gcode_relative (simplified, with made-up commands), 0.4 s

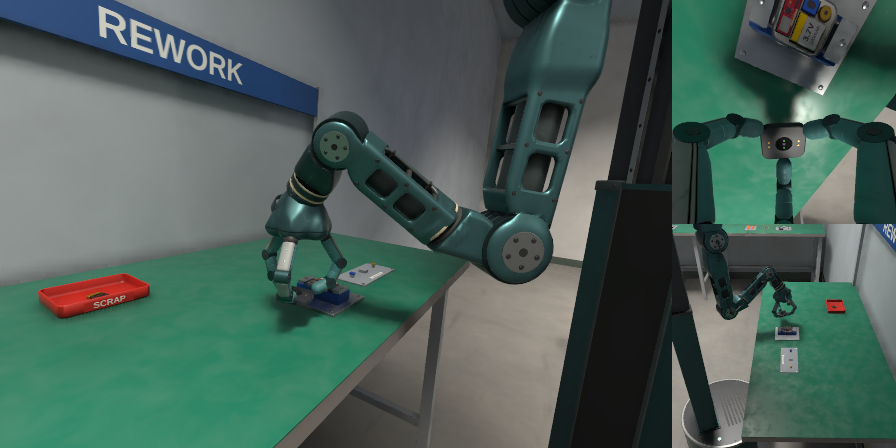R 391 4 849, 0 0 -100, -85 52 0, 49, tips 0 -34 140, 28 16 138, -28 16 137. Base. Camera 270 466 1036, 14 -98 -15, -99 -15 7

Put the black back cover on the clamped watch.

G91 G1 X-16.5 Y-82.3 Z5.1 A1.8 B3.3 C-16.8 S33.7
